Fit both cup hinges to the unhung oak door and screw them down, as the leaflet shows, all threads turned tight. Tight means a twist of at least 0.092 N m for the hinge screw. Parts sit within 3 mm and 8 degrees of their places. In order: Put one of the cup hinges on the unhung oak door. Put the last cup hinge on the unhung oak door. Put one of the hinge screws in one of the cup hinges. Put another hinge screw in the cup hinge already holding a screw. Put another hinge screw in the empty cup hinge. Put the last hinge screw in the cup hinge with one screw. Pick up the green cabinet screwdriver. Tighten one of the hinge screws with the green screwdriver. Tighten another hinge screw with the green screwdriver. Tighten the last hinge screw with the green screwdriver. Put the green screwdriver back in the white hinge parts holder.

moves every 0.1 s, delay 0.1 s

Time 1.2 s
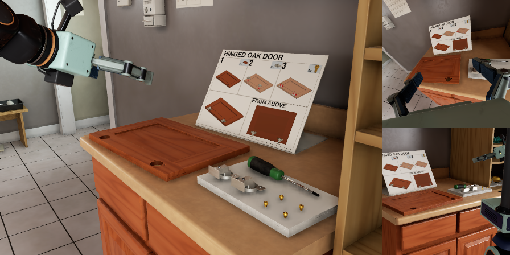C517 R465528431551538578584501445138e375435395

hold
B496500500
B485500500
B469500500
B455500500
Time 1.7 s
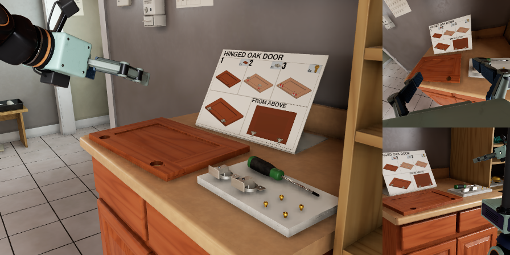C517 R462528430550538578584501445138e373435394

B446500499
B442500499
B443501499
B447501500
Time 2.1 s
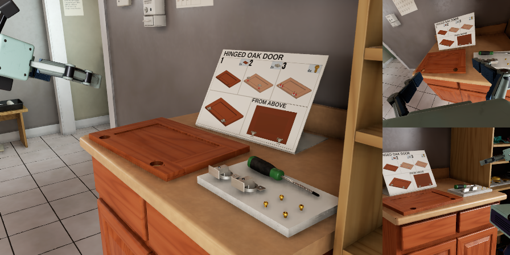C517 R438528424551538578583501445138e352435389

B456500500
B469500500
B484500500
hold
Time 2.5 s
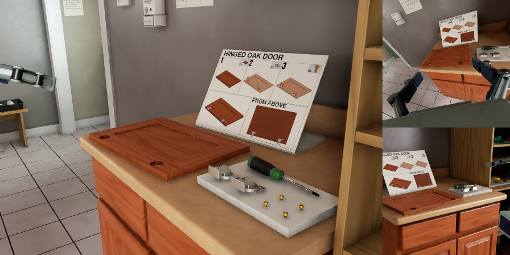C517 R421528420551537578583501445138e332435385

hold
hold
hold
hold
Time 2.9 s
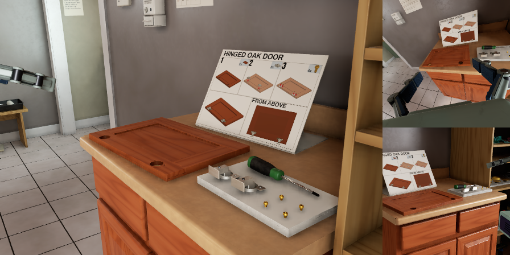C517 R422528420551538578583501445138e332435385

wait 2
R501502500
R504507500498500501500
R507514500496499503500
R511520500494499505500
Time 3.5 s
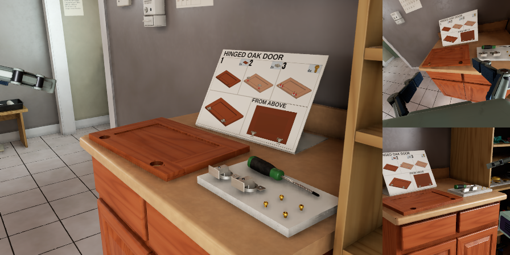C517 R422529420551539577583501445138e333435384

R515526501492499505500
R518532501491498505500
R520536502490498506500e532507490
R523539503490498506500e534509487
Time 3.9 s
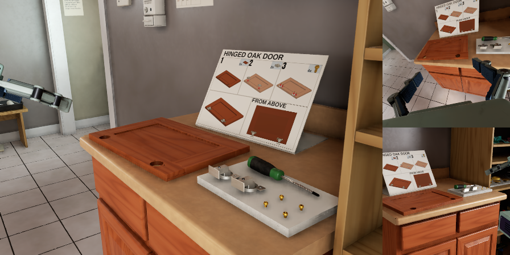C517 R428540421545550574585501447138e343437383

R527539504490499505500e537512486
R530540509490499504500e539515485
R533537512491499503500e539518483
R535533514492500502500e539522481
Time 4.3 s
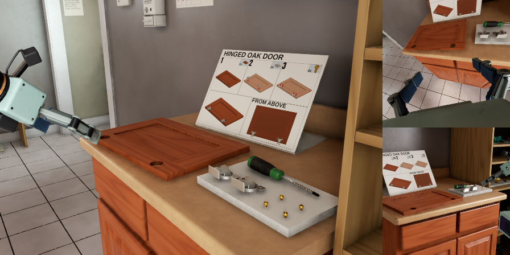C517 R440557424538564567586501449138e360442377

R539528517494502500500e537525478
R542522519496504498500e536528476
R544515520498505497500e533531475
R548508519500507496500e530534473
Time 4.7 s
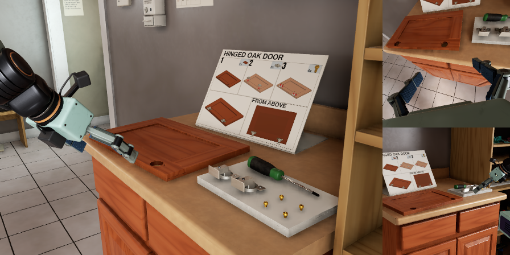C517 R456570431538570561586498448138e377453368

R549500515501509495500e525535472
R550493512503511495500e522536471
R549488506504512495500e519536470
R547485499505513496500e515536470
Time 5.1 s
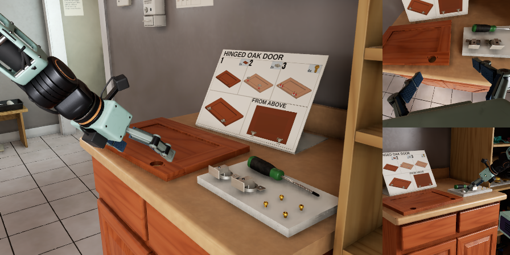C517 R476572439548567557579495439138e389467358

R544483494505513497500e512536471
R540483489505513497500e510535473
R533486487505511498500e507530477
R528487487505510498500
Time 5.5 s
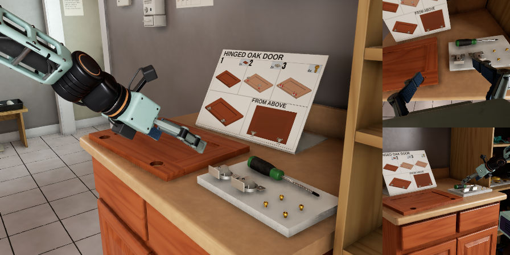C517 R493566437560561551566497425138e395480349

R520491489503508498500
R513493492502505499500e502514491
R507496496e501509494
R502499498501501499500e500504497
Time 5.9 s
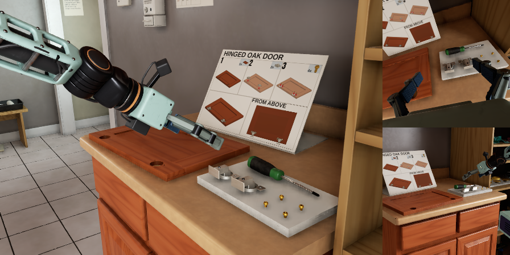C517 R503562433567558547557500418138e396488344

Re500502499
R500500500500500500500
R500500501
R502503503500500500460
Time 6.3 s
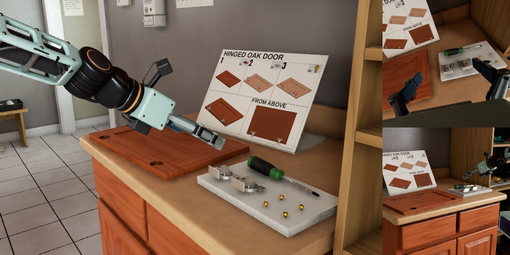C517 R503562432568557546557500418138e396488344

R505511505500500500460
R509518508500501500460
R511522510500501500460
R511522510500501500460
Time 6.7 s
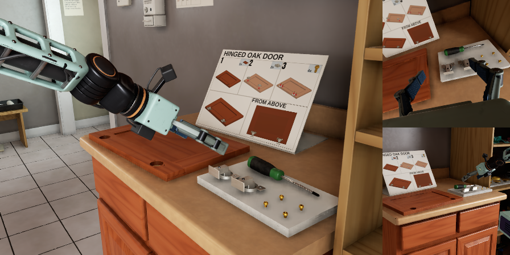C517 R505566434568557546556500417119e399492345

R509519508500500500460
R506513506500500500470
R503506503
R501501501
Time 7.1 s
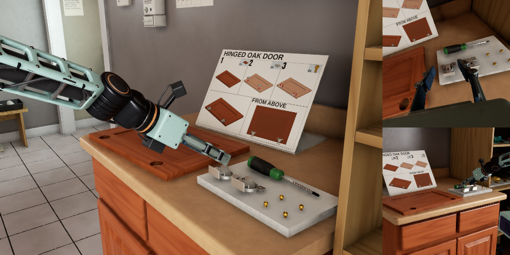C517 R509574438568558546556500417062e404500348

hold
hold
R500501500
hold
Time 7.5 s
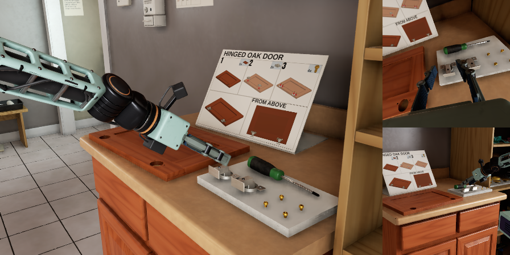C517 R509574438568558546556500417061e404501348

hold
hold
R507505504500501500473
R514511509
R517516511500502500500
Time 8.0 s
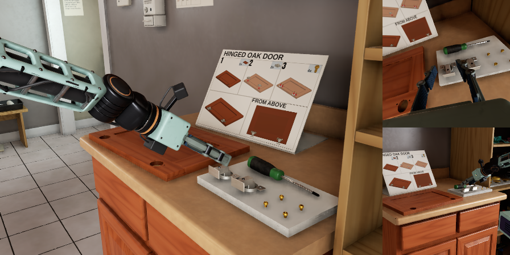C517 R511575439568557545555500417060e405502349

R515516510
R511515506
R506512503
R502506501
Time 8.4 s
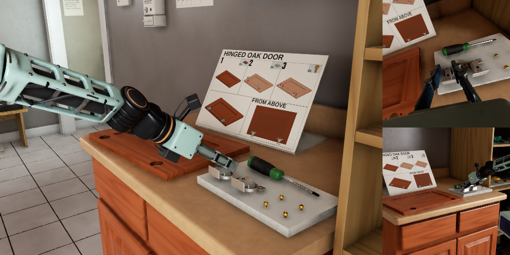C517 R517582443569558544554500416034e409508356

R500502501
hold
R500500500500500500474
hold
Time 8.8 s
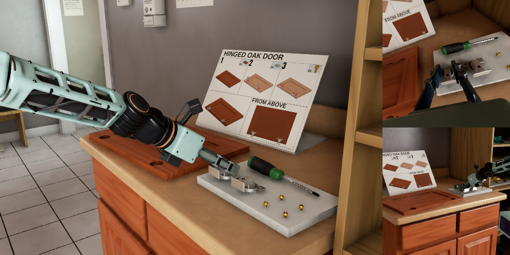C517 R517584443569557544554500416033e410510356

hold
hold
hold
hold
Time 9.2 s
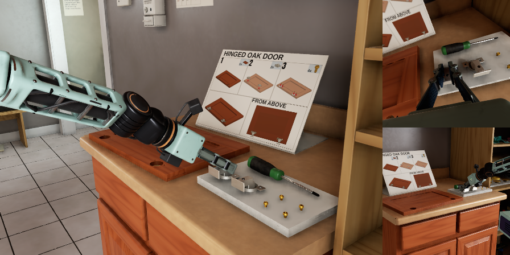C517 R517584443569558544554500416015e410510356

hold
hold
R500494500e500501498
R500486501e498492499
R495475504e496481500
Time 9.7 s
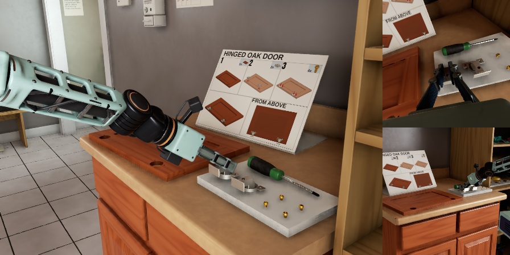C517 R517582443569558544554500416015e409510356

R488467511e494475500
R477471521e494480499
R468480529500499500500
R463489535
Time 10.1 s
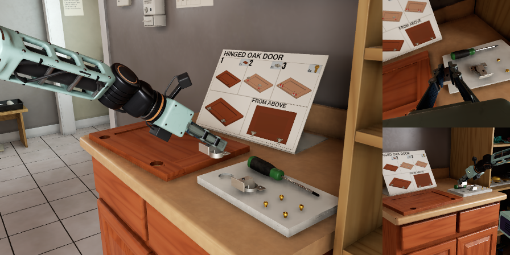C517 R510570450569558544554500416015e407502356

R461495536500498500500
R462499537500498500500
R461500537500498500500
R460501537500498500500
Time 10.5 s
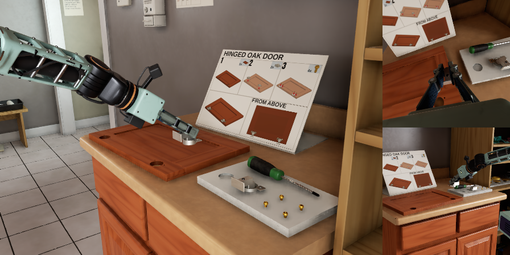C517 R493568465568557546556500417015e408501357

R461500536
R462500535500498501500
R462500536
R461500536500498500500e507505523
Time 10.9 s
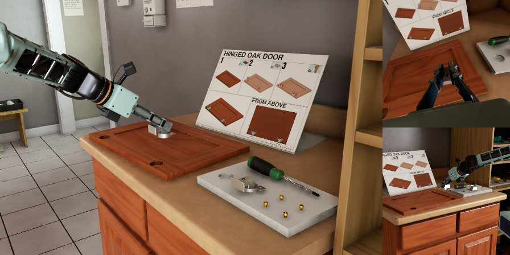C517 R476568480567558547558500418015e410502364

R461500535
R462500535501498500500
R461500537
R462500536500498500500
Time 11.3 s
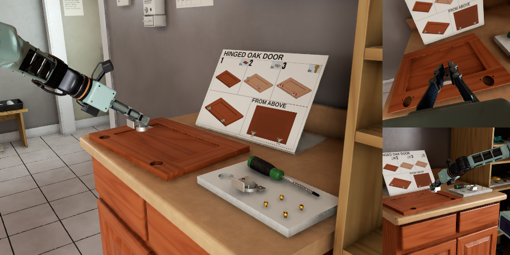C517 R459568496566557549560500420015e413503375

R461500536
R461501535500498501500
R461504535e500508539
R463510534
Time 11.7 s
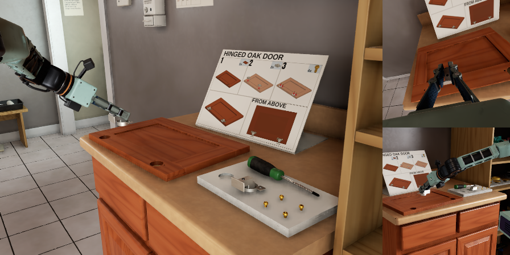C517 R442568511564558551562500421015e414504390

R467516531500499500500
R474521524
R483521516
R491514507
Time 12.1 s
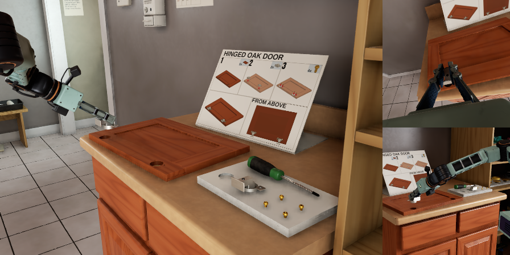C517 R429576523564558551562500422015e413509406

R497504502
hold
hold
hold
hold
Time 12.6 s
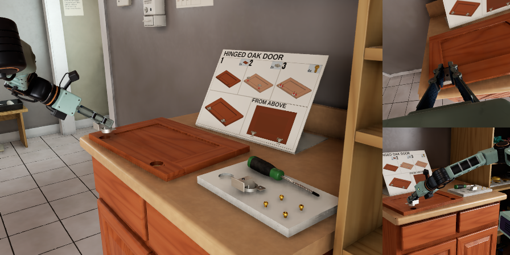C517 R428578524564558551562500422015e412511409

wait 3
R497504496
R494507492
R495507493
hold
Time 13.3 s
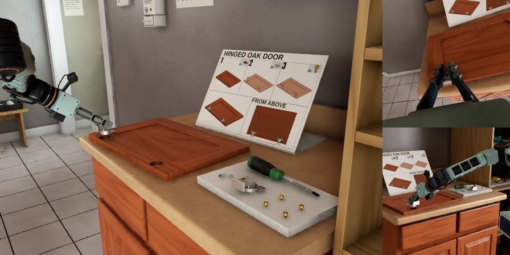C517 R426580522564558551563500422015e413512408

R500502500
hold
hold
hold
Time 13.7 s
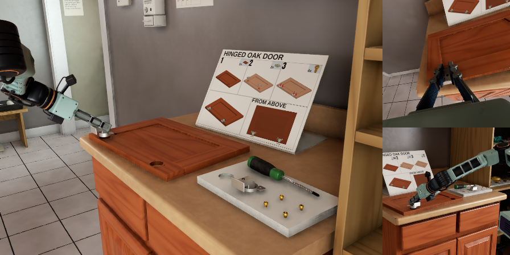C517 R426581522564558551562500422015e413513408

R499502500
R499503500
R500504500
R500505500
R500506500
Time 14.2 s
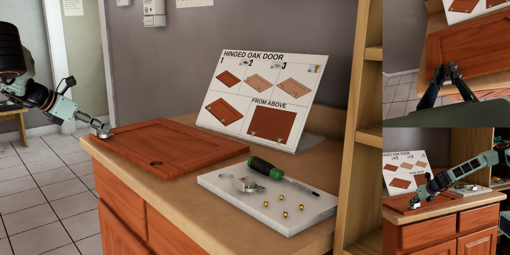C517 R426582522564558551562500422015e413513408

R500506500
R500503500
R500502500
hold
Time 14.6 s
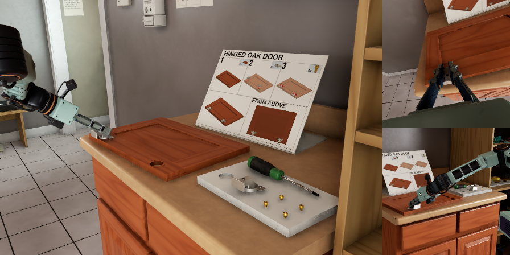C517 R426584522564558551562500422015e413515409

R500501500
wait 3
R500501500
hold
hold
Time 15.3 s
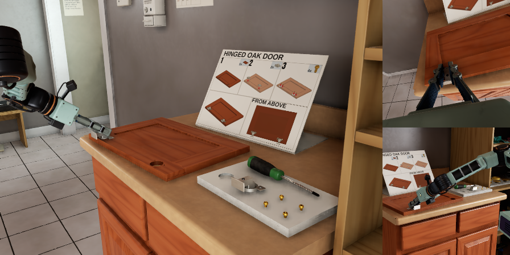C517 R426585522564558551562500422015e413515409

hold
hold
R500501500
hold
R500502500
hold
hold
R500500500500500500500
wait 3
R500500500500500500512
hold
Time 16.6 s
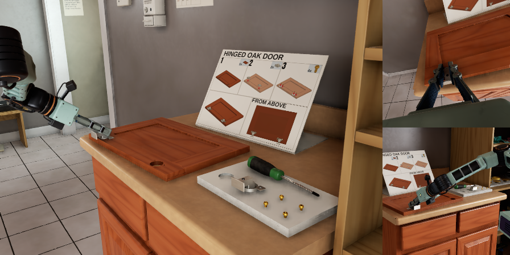C517 R426585522564557551562500422015e413515409

hold
hold
hold
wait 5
R500494500
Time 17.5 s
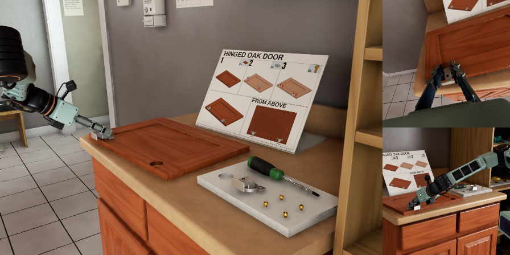C517 R426585522564557551563500422027e413515409

R501486499500500500533
R506475493
R512468487
R522472476
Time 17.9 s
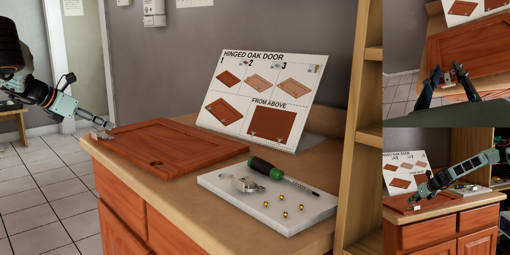C517 R428577520564557551562500422045e413511407

R531481467500501500500e503486457
R536491462e502493455
R536496461500501500500e500495455
R535499461500501500500
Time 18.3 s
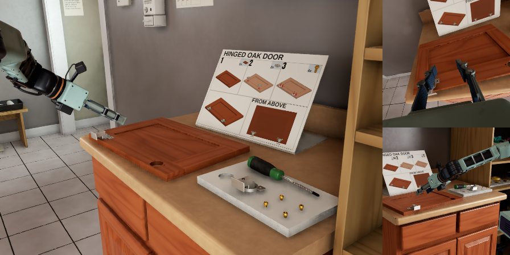C517 R441570506564558551562500421060e414504391

R536500461
R537501461500501500500
R537500461500502500500
R536500461e492499465
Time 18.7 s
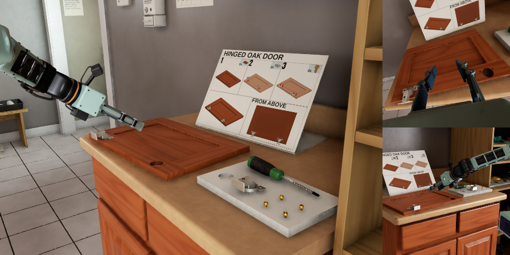C517 R457570489565557550561500421060e412502372

R535500461500501500500e491500467
R536501461
R537500460500501500500
R536500461500502500500
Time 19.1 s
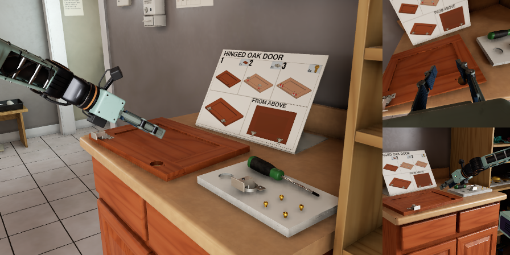C517 R472570472566557549560500420060e408501358

R536500461
R536501460
R536500461500501500500e492495487
R536500461e493495490
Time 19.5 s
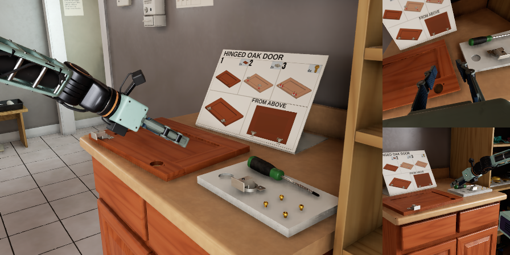C517 R488570456566557548558501419060e404498350

R536500461499501499500
R536501461499502499500
R535503461
R535506461500501501500
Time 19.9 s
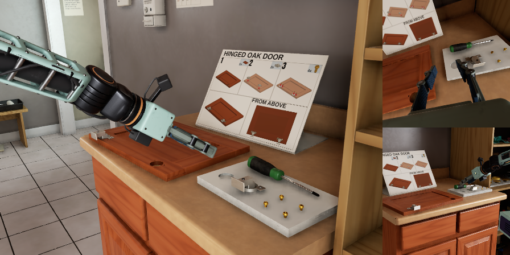C517 R504570439568557546557500418060e401495347

R534509462
R530509468
R524509474
R514506484
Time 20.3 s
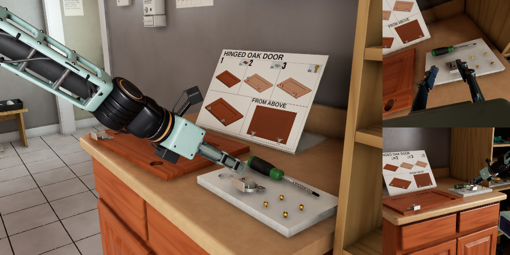C517 R518574424567557547557501418060e403486360

hold
R500501499
hold
hold
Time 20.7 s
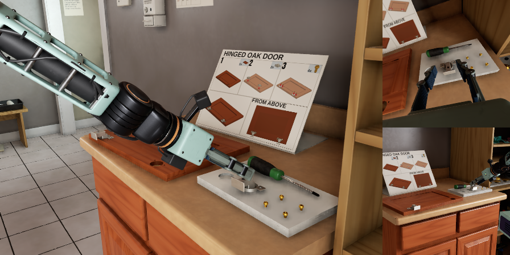C517 R520575422568557547556500417060e404486364

hold
R509505504500500500474
R517510509
R519514514
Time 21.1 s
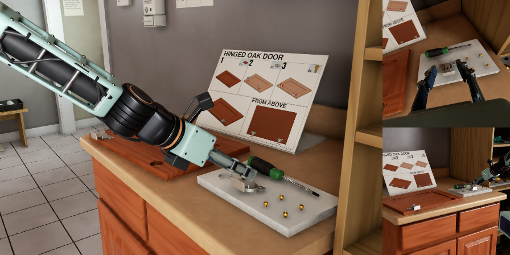C517 R523576422568557546556500417057e405487365

R517514511499500500500
R512513507
R507511504
R503507502
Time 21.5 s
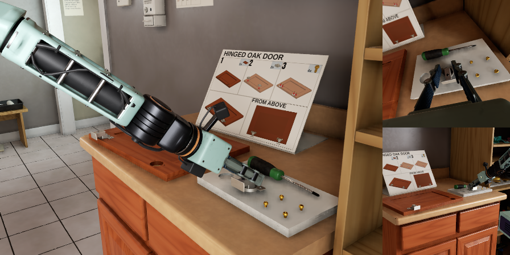C517 R529582427567558546557500418034e410494375

hold
hold
R500500500500500500473
hold
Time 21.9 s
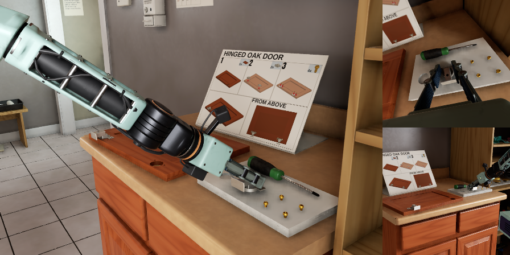C517 R529583427568557546557500418034e410496375

hold
hold
hold
hold
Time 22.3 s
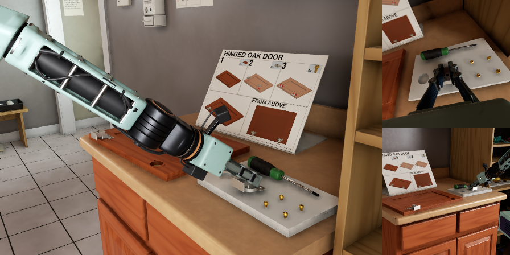C517 R529583427568557546557500418015e411496375

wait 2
R500494500
R498487500
R491476505
R483470512
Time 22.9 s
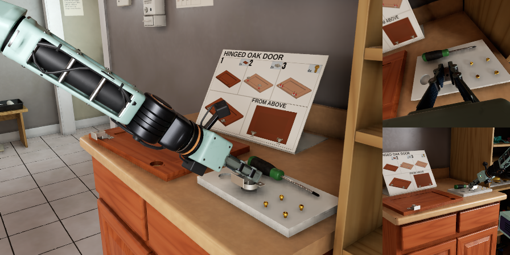C517 R529579427568557546557500418015e410494375

R473475518500499500500
R466486522500498500500
R464495525
R465498524501498500500e495522450
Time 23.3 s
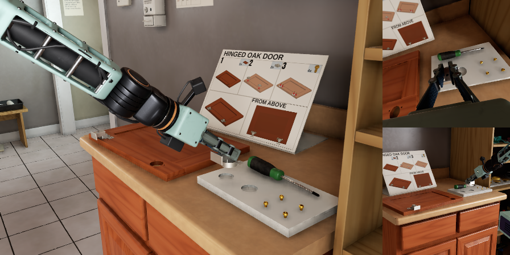C517 R517571436567558546557499418015e404484369

R467496523501497499500e496522462
R462498526
R458499529501497500500
R456500531
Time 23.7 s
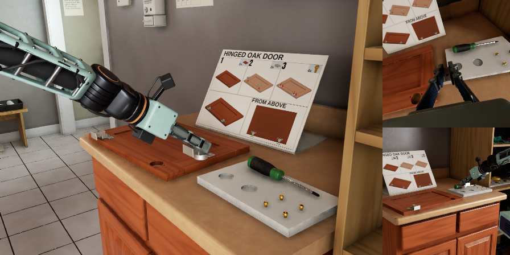C517 R500570446566558548559500420015e402493351

R456503530500498500500
R457508529500498500500
R460515527500498500500
R469520521
